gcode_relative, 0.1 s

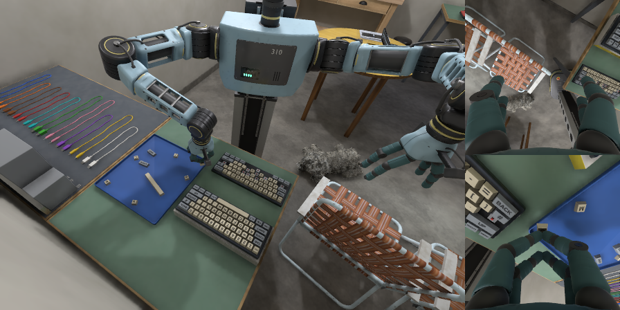R 343 -186 67, -23 -14 -96, 48 -88 1, 0, tips 19 -7 131, 19 6 131, -19 6 130, -19 -5 130. L 497 340 298, 0 0 -100, 0 -100 0, 112, tips 19 66 131, 19 -66 131, -19 -66 131, -19 66 131. Base. Camera 834 -35 688, -64 -4 -77, -13 99 6

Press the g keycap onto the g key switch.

T1 G91 G1 X4.0 Y26.6 Z2.3 A-0.1 B0.1 C4.8 S0.0
T1 M100 (thumb) 0.0 2.1 -0.3
T1 M100 (index) 0.0 -1.8 -1.0
T1 M100 (middle) 0.0 -2.2 -1.2
T1 M100 (ring) 0.0 2.2 -1.2
